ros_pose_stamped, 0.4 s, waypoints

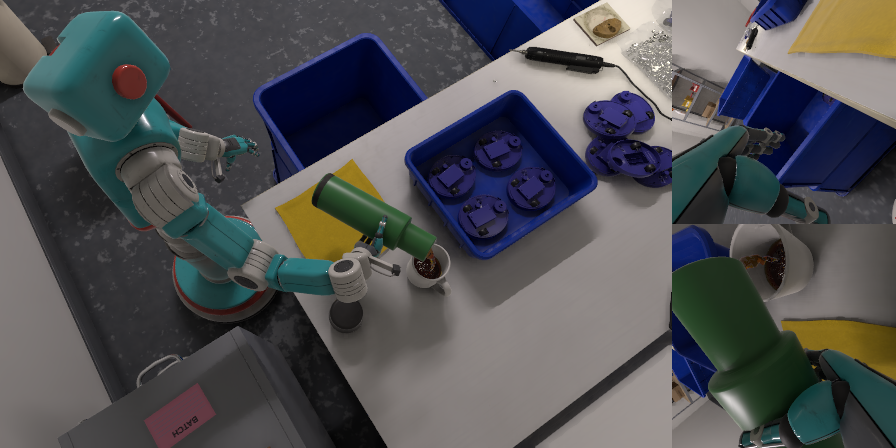R 369 -354 152, 83 55 5, 9 -6 -99, 63, tips 10 -5 81, 13 73 80, 2 72 82, -9 72 80, -19 69 67. L 206 -19 36, 0 0 -100, -100 0 0, 63, tips 10 8 81, 14 -69 82, 3 -70 83, -8 -70 80, -19 -69 68. Camera 133 -542 1021, 17 26 -95, 84 -54 0
right_pose: {position: {x: 0.3688, y: -0.3542, z: 0.1516}, orientation: {x: -0.623, y: 0.298, z: -0.373, w: 0.619}}
right_gripper: {position: 0.0634}
right_thumb: {thumb_x: 0.0102, thumb_y: -0.0055, thumb_z: 0.0815}
right_index: {index_x: 0.0131, index_y: 0.0727, index_z: 0.0797}
right_middle: {middle_x: 0.0025, middle_y: 0.0724, middle_z: 0.0818}
right_ring: {ring_x: -0.0085, ring_y: 0.0719, ring_z: 0.0801}
right_little: {little_x: -0.0195, little_y: 0.0693, little_z: 0.0673}
left_pose: {position: {x: 0.2063, y: -0.0190, z: 0.0360}, orientation: {x: -0.707, y: 0.707, z: 0.001, w: 0.000}}
left_gripper: {position: 0.0634}
left_thumb: {thumb_x: 0.0099, thumb_y: 0.0076, thumb_z: 0.0813}
left_index: {index_x: 0.0139, index_y: -0.0694, index_z: 0.0821}
left_middle: {middle_x: 0.0027, middle_y: -0.0697, middle_z: 0.0827}
left_ring: {ring_x: -0.0083, ring_y: -0.0703, ring_z: 0.0802}
left_little: {little_x: -0.0186, little_y: -0.0686, little_z: 0.0676}

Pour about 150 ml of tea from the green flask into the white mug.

right_pose: {position: {x: 0.3684, y: -0.3537, z: 0.1350}, orientation: {x: -0.658, y: 0.236, z: -0.426, w: 0.575}}
right_gripper: {position: 0.0536}
right_thumb: {thumb_x: 0.0122, thumb_y: 0.0435, thumb_z: 0.0705}
right_index: {index_x: 0.0119, index_y: 0.0455, index_z: 0.0828}
right_middle: {middle_x: 0.0030, middle_y: 0.0493, middle_z: 0.0817}
right_ring: {ring_x: -0.0082, ring_y: 0.0545, ring_z: 0.0826}
right_little: {little_x: -0.0175, little_y: 0.0654, little_z: 0.0693}
left_pose: {position: {x: 0.2061, y: -0.0190, z: 0.0360}, orientation: {x: -0.707, y: 0.707, z: 0.002, w: 0.000}}
